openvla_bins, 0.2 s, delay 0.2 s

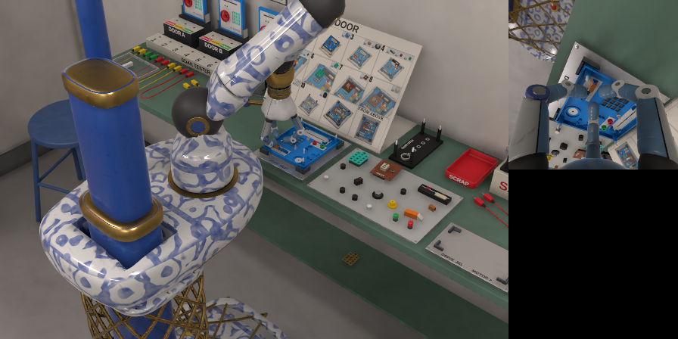R 66 -75 1773, 2 79 62, 68 -46 57, 21, tips 0 -19 133, 16 9 133, -16 9 132. Base. Camera 1061, -2 -79 -61

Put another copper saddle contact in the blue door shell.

161 139 111 128 130 129 44 128 128 128 128 128 127 128 128 128 128 128 128
